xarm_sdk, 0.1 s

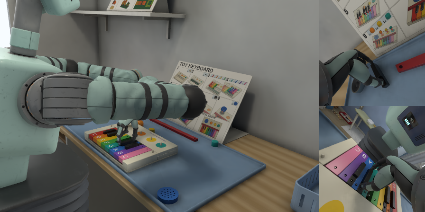R 379 -28 53, -2 0 -100, -100 1 2, 29, tips 13 11 104, 13 67 105, 6 38 53. L 658 231 34, 0 0 -100, -93 -36 0, 37, tips 12 -5 105, 12 -74 106, 5 -37 62. Base. Camera -96 -758 474, 61 72 -32, 77 -64 4
right.set_servo_cartesian([378.5, -27.7, 52.6, 178.9, 0.0, -90.7])
right.set_gripper_position(307)
right.move_thumb(13.1, 10.9, 104.3)
right.move_index(13.0, 67.0, 105.4)
right.move_middle(5.6, 38.1, 52.7)
left.set_servo_cartesian([658.2, 231.0, 33.9, -179.8, -0.3, -69.1])
left.set_gripper_position(395)
left.move_thumb(12.4, -5.2, 104.6)
left.move_index(12.4, -73.7, 105.6)
left.move_middle(5.2, -36.7, 62.3)
base.move(0.0, 0.0, 0.0)

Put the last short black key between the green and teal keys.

right.set_servo_cartesian([378.7, -27.6, 52.2, 178.9, 0.0, -90.7])
right.set_gripper_position(318)
right.move_thumb(13.0, 10.2, 104.4)
right.move_index(13.0, 67.7, 105.3)
right.move_middle(5.6, 37.7, 53.4)
left.set_servo_cartesian([658.0, 231.3, 34.0, -179.8, -0.3, -69.1])
left.set_gripper_position(340)
left.move_thumb(12.4, -9.2, 104.6)
left.move_index(12.4, -69.7, 105.6)
left.move_middle(5.3, -36.9, 62.0)
base.move(0.0, 0.1, 0.0)
